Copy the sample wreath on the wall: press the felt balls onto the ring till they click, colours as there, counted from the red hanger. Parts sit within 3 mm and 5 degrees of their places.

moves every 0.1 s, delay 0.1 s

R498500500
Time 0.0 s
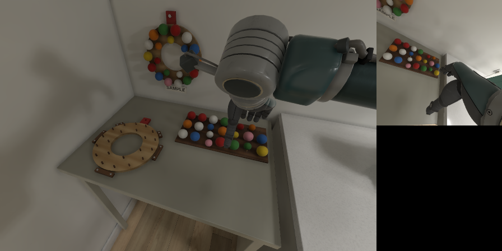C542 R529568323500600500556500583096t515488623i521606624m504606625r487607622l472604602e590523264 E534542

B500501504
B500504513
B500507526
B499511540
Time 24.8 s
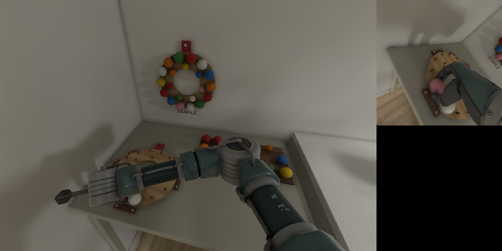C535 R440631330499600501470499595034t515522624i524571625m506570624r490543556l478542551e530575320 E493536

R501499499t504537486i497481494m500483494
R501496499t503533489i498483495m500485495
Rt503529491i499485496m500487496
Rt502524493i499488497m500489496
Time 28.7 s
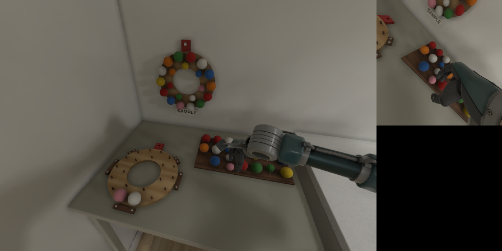C535 R545616353500600500500500600042t515518625i523575626m507575626r490540566l479539559e613562279 E493536

R555499511501504499500
R554499511501504499500
R551501510500505500500
R545504508500505500500
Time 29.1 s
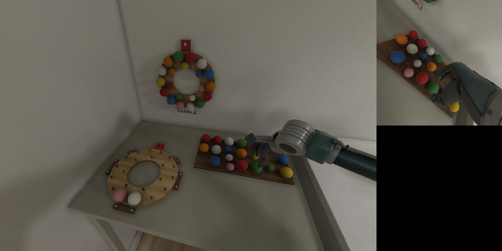C535 R567616358500600500506500600042t515518625i523575626m507575626r490540566l479539559e619561268 E493536

R535509507500504500500
R524514505501503500500
R514514502500503500500
hold
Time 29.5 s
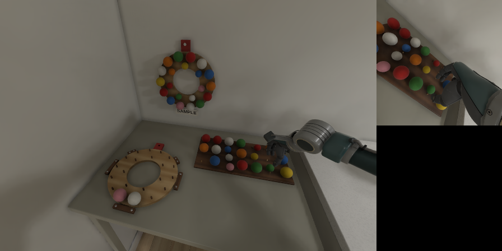C535 R582620361499600500511500599042t515518625i523575626m507575626r490540566l479539559e620562264 E493536

R500501499
hold
hold
hold
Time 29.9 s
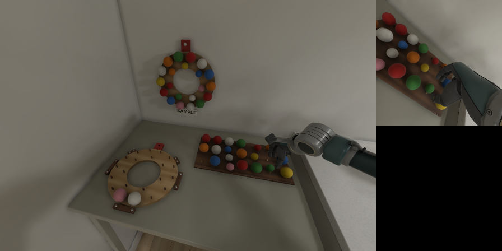C535 R584622362500600499513501599042t515518625i523575626m507575626r490540566l479539559e620562264 E493536

R498512499
R498524500e499501505
R498528499
R499520500
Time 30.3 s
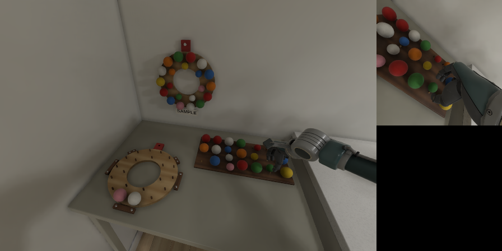C535 R584628362500600499513501599042t515518625i523575626m507575626r490540566l479539559e620563265 E493536

R499513498
R499506499t500503500i500496500m500496500
R499502499t500506500i500493500m500494500
R499501499m500494500
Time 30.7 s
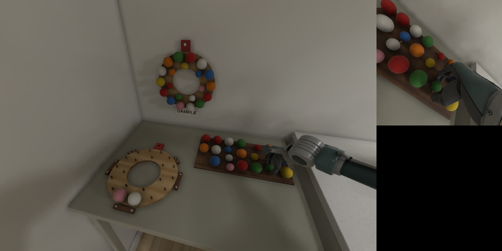C535 R584633362500600499513501599038t515520625i523573626m507573626r490540566l479539559e619563266 E493536

R499500499t500506500i500495500m500495500
R499500499t500502499i500498499m500499499
Rt500507499i500495499m500496499r500500499l500500499
R499498499t501513497i499492498m499494498r500500497l500500497
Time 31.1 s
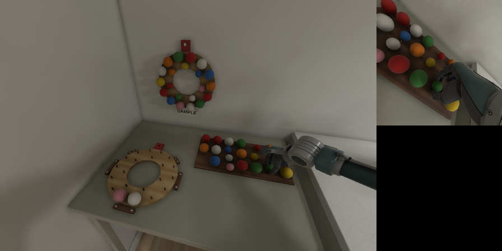C535 R584634362500600499513501599028t515525624i523567625m507568625r490540566l479539559e619563266 E493536

R499492499t502517495i499490497m499492497
R498483498r500500497l501500497
R493468498501499499500t501517496i499491498m500492498r500500497
R486458497500497500500m500492498r500500497l501501498
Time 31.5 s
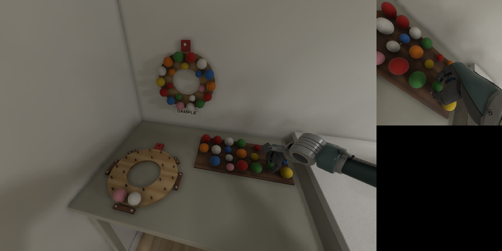C535 R584630361500600499513501599024t515527624i524566625m506566625r490540563l479540556e620563265 E493536

R474463496500494500500r500500497l500500498
R463477494500491500500t501515496m500493497r500500497l500500498
R451490492500489500500t501511497i499494498m500495498l500500498
R443494492500489500500t500508498i499495499m500496499r500501498l500501498e493499520
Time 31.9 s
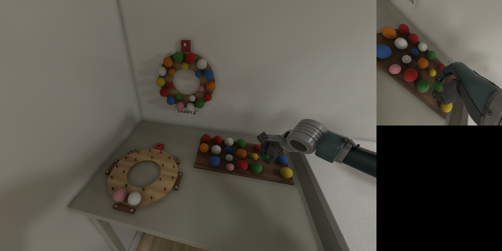C535 R572617360500600500504500600025t515527624i524566625m506566625r490540559l479540553e619561266 E493536

R440498491500489500500t500506498i500496499m500497499e489498525
R439498491500489500500t500506499i500497499m500498499r500502499
R439500490500490500500m500497499l500500501
R439500490500490500500t501511498i499495499m500495499
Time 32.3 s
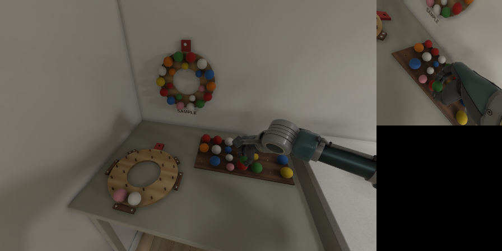C535 R549616357500600500488500599026t515525624i524566625m506566625r490541557l479541552e615561275 E493536

R439500491500489500500t501515497i499493499m500494498l500501500
R439499491500489500500r499501499l500501499
R439500491500489500500t501511497e473501534
R439500490500489500500t501508498i499494498m500495498e470499534
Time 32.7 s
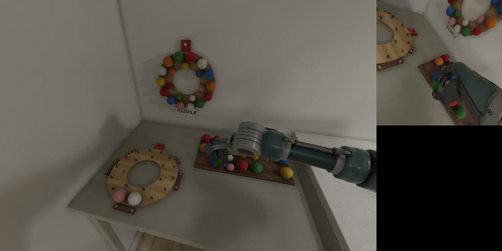C535 R525616353500600500474500597025t515526625i524566626m506566625r490542557l478542552e607563288 E493536

R439499490500489500500t501506499i499496499m500496499e467501533
R439499490500489500500t501505499i499497499m500498499r500500501l501499501e464503532
R439499491500490501500t500505499r500499502l501499502e460501531
R439500491500490501500t500504499i500498499r500499503l501499503
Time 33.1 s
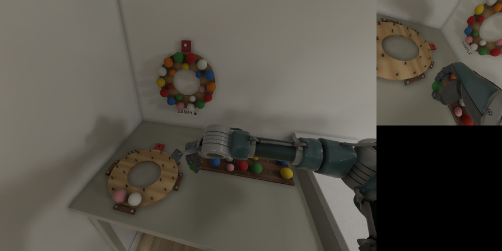C535 R501617349500600500459500591026t515525625i524566626m507566625r490542557l478541552e593564302 E493536

R439499491500489500500t500505499r500499503
R440500491500489500500t501509498i499496499m500497499
R440500491501489500500t501513497i499494499m500495499r500500499l500500499e452500521
R440500490501489501500t501516496i499492498m500493498r500501498l500501498
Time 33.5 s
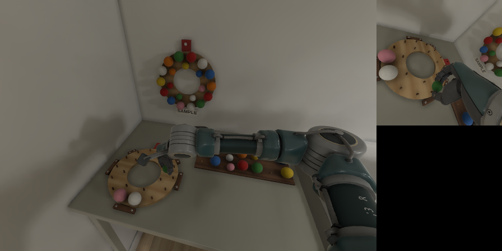C535 R477616346500600499447501584026t515525624i524566625m507566625r490541560l479540555e576564313 E493536

R439499490501489500500t501516496r500501497
R440500491500490500500t501514497l500501498
R446502492500490500500t501512498i499494499m499494498r500501498
R455506493500490501500t501510498m499495498e464505504
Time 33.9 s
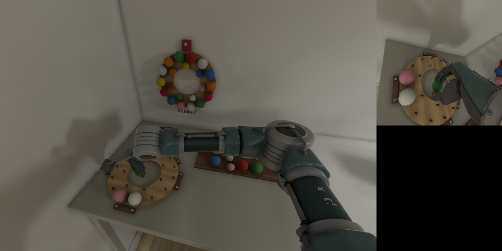C535 R453616342501600500435501576025t515526624i524565625m507566625r490542557l478542552e555564320 E493536

R468511494501491501500t501508498i499495499m500496499e473504502
R478514496501493501500t501507499i499496499m500497499e481506501
R489511498t500505499i499497499m500498499r500499501l501499501e491507500
Rt500504499i499498499r500499503l501499502e496503500
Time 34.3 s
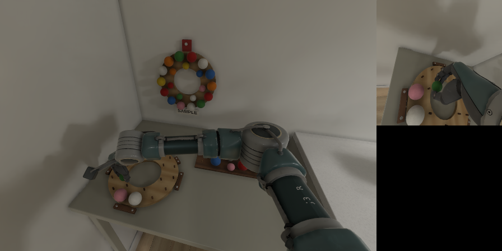C535 R441621340500600500426500568026t515525625i524565626m506566625r490543556l478542552e544565321 E493536

R500499499m500499499r500499504l501499503
R500500498500500500500t500504499m500499500l500499503
Rt501508498i500496499m500497499r500499502
R500504499t501513497i499494499m500495499r500500499l501500500
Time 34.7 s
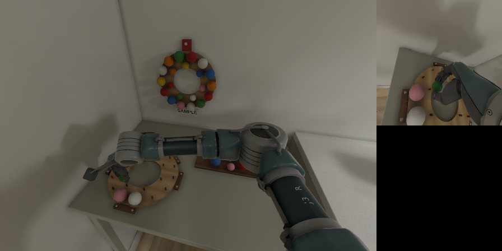C535 R441621340500600500426500567026t515525624i524566625m506566625r490542561l478540555e543566321 E493536

R501512500t501517496i499491498m500492497r500501498l501501498
R502518500t501517496r500501497
R501518500t501515497l500500498
R500516499t501512497i499493498m500494498r500501497l500500498
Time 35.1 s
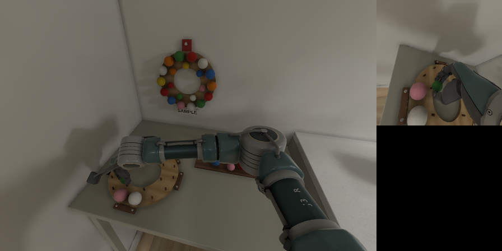C535 R441626341500600500426500567024t515526624i524565626m507566625r490542559l479541553e543569321 E493536

R499514498t500509498i499495499m500496499l500501498
R499513498t501518495i498491497m499492497r499500500l500501500
R499512499t503530489i498485495m499486494
R500512499t504536485i497481493m499482492
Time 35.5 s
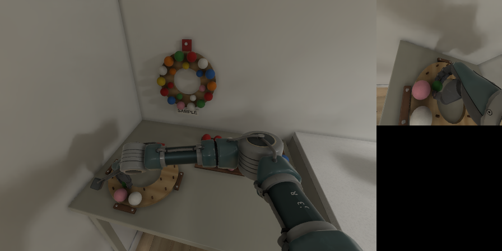C535 R441632341500600500426500567024t515527624i524565625m506566625r490543557l478542552e543572320 E493536

R500511499t504537484i497481493r500501499l500500499
R500513499t504538483i497480493m499482492
hold
R500508499t504536485i497481494m499483493r500500499
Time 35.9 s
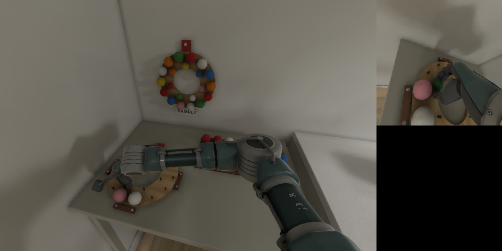C535 R441633341499600501426499567022t515528624i524565625m506565624r490543556l478542551e542574321 E493536

R500503499t504533486i497482494m499484494
R500499499t504531488i498484495m500485495
R500496499t504529489m500486495
R500495499t503527490i498486495m500487495
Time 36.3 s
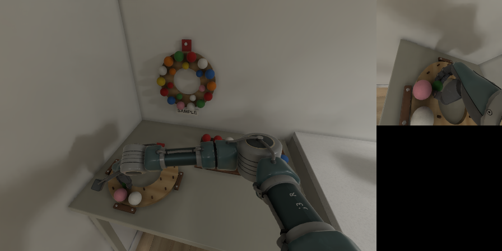C535 R441632341500600500426500567023t515527624i524565625m506565625r490543556l478542551e543574320 E493536

Rt502525492i498487496m500488495
Rt502523493m500489496
Rt502521494i498488497m500490496
Rt502521494i498489497
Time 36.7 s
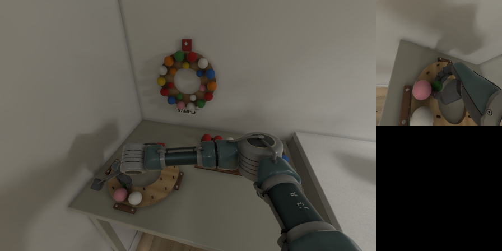C535 R441632341500600500426500567024t515526624i524565626m506565625r490543556l478542551e543573320 E493536

Rt501516496i498492498m500493497
R499500499t500505499i500497499m500498499
R500502499t500500499i500501500m500501500
Rt500499500i500501500m500501500
Rt500499500i500502500m500502500
Rt500498500i500502500m500502500
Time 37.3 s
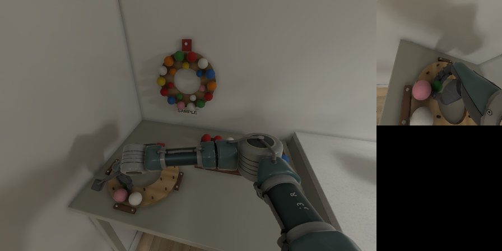C535 R441632341500600500426500567028t515524624i524567626m507567625r490543556l478542551e543574320 E493536

R499498499t500496500i500506500m500505500r500499501l500499501
R499493499t500494500i500508500m500507500r500499502l500500503
R500484499t500499500i499502500m500502500r500498506l500499503
R505472499t500496500i499504500m500505500r500499504l501498506e506482502
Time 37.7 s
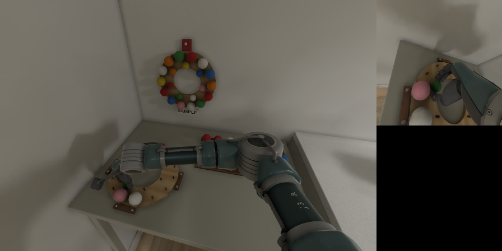C535 R441630341500600500426500567039t515520625i525574626m507573625r490542558l478541553e543573320 E493536

R511463500t500494500i499507500m500507500e512476502
R522467503500501500500r500498503l500500503
R534479505500502499500r500498503l501500502
R546490508500503499500r500499503
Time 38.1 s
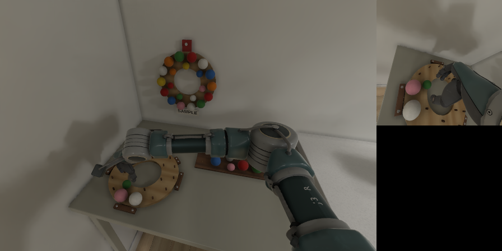C535 R448618342500600500427500568051t515514625i523580626m507580626r490540563l478539558e548566321 E493536

R553494509500503500500
R556498510r500501501e552497486
R556500509500502500500r500501501e550496483
R556500509500503499500r500501501e549495480
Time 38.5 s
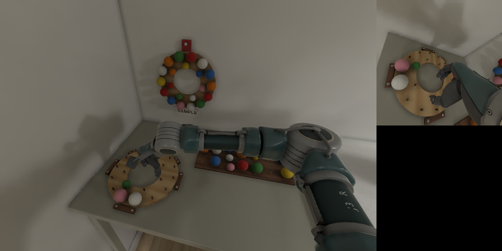C535 R469616346500600501429499570052t515514625i523580626m507580625r490540565l479539559e567564317 E493536

R556500509500503499500
R556499510499503500500
R556500510499502500500
R557500510500502500500
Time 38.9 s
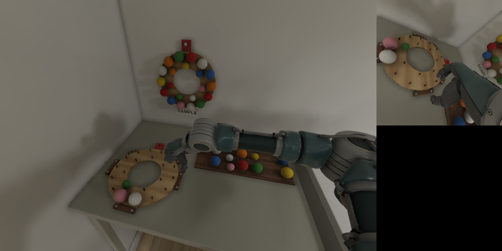C535 R492616351500600500432500573052t515513625i523580626m507580625r490540566l479539559e586563308 E493536

R556500510500502499500e535497471
R556499509500503499500e534494469
R556499510500503500500
R557499510500503500500
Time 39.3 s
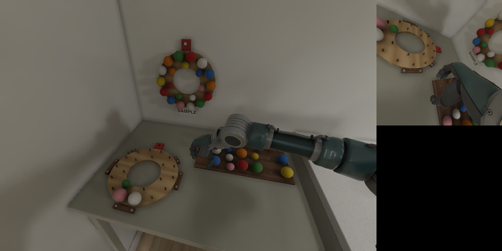C535 R514616355500600500435500576052t515513625i523580626m507580625r490540566l479539559e600561296 E493536

R556500510
R556499509500502500500
R556499510500503500500
R556499510500503499500e515497476
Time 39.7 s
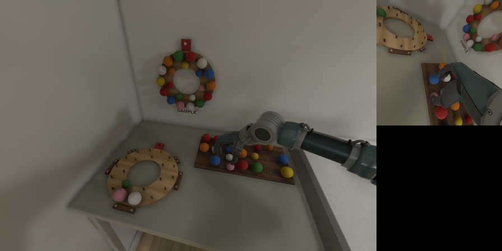C535 R537616360500600500437500578052t515513625i523580626m507580625r490540566l479539559e610562284 E493536

R556500510500503499500e512497479
R556499510e510499481
R556500509500503500500e509499483
R556498509500503500500
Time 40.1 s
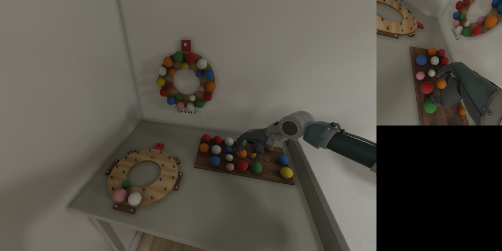C535 R560616364500600500440500580052t515513625i523580626m507580625r490540566l479539559e615562275 E493536

R556498509500503500500
R556499510500502500500
R555500510501502499500
R550502508500503499500
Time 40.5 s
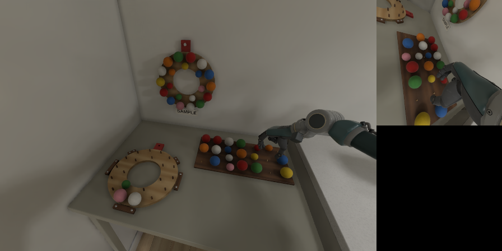C535 R583616369499600500443500582052t515513625i523580626m507580625r490540566l479539559e617562271 E493536

R542504506
R530509505500502500500
R519512503
R509509501501501499500
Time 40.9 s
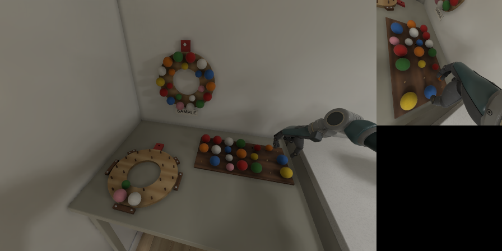C535 R599619372500600500445500584052t515513625i523580626m507580625r490540566l479539559e617563271 E493536

hold
hold
hold
hold
hold
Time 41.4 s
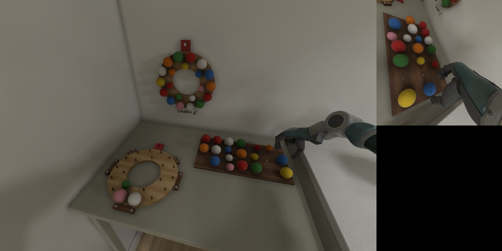C535 R601621372500600500446500584052t515513625i523580626m507580625r490540566l479539559e617563271 E493536

hold
R498498498
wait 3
R499511498
R499522497
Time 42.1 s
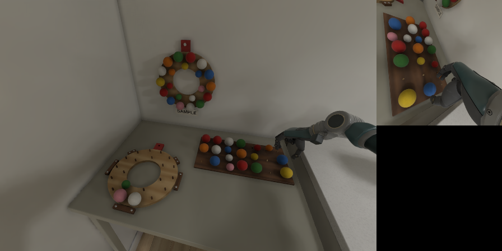C535 R600621372500600500446500584052t515513625i523580626m507580625r490540566l479539559e617563271 E493536

R500526497
R500519498
R499512499
R498507499t500503500i500497500m500497500
